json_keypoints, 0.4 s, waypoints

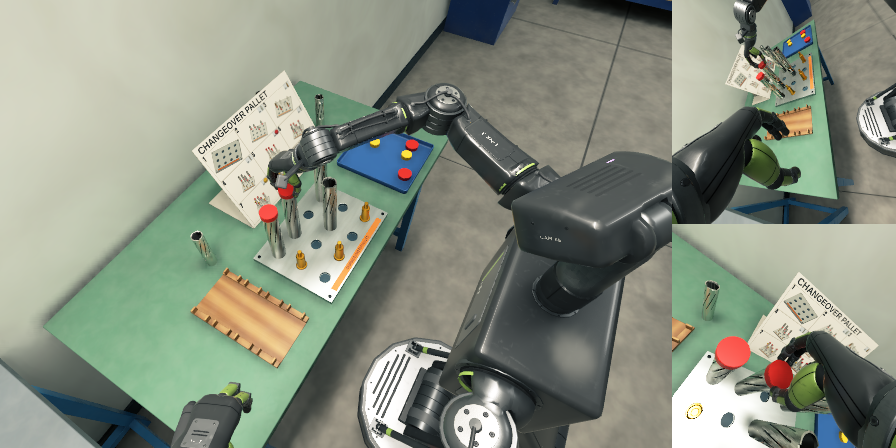R 611 -105 236, 0 -1 -100, 99 -11 0, 39, tips 15 21 124, 24 74 125, 6 74 125, -10 43 56, -22 42 50. L 353 388 336, 1 0 -100, -42 91 0, 52, tips 15 -14 124, 24 -80 125, 6 -80 125, -10 -40 66, -22 -39 59. Base. Camera 194 352 977, 28 -48 -83, -86 -50 0
{"right": {"points": [610.9, -104.5, 355.7, 581.4, -102.3, 235.8, 639.7, -108.6, 235.7], "thumb": [14.6, 20.7, 124.0], "index": [23.7, 74.2, 125.2], "middle": [5.8, 74.3, 125.0], "ring": [-10.1, 43.1, 55.7], "little": [-22.0, 41.8, 50.5]}, "left": {"points": [351.9, 388.0, 456.0, 337.5, 420.1, 335.9, 367.5, 355.2, 336.2], "thumb": [15.0, -13.5, 124.5], "index": [23.6, -79.9, 125.2], "middle": [6.1, -80.3, 125.0], "ring": [-9.6, -40.4, 66.3], "little": [-21.6, -39.3, 59.5]}, "base": [0.0, 0.0, 0.000]}

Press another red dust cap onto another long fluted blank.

{"right": {"points": [611.2, -104.1, 349.9, 589.1, -102.6, 229.9, 632.5, -107.3, 229.8], "thumb": [17.6, 49.4, 115.2], "index": [21.8, 59.0, 121.6], "middle": [5.8, 60.0, 120.8], "ring": [-10.2, 43.3, 55.6], "little": [-21.6, 41.8, 50.4]}, "left": {"points": [351.8, 387.8, 456.1, 337.3, 420.3, 335.9, 367.6, 355.0, 336.2], "thumb": [15.1, -13.2, 123.7], "index": [23.3, -80.0, 124.7], "middle": [6.7, -80.6, 125.6], "ring": [-9.6, -40.4, 66.4], "little": [-21.5, -39.3, 59.5]}, "base": [0.0, -0.1, 0.000]}
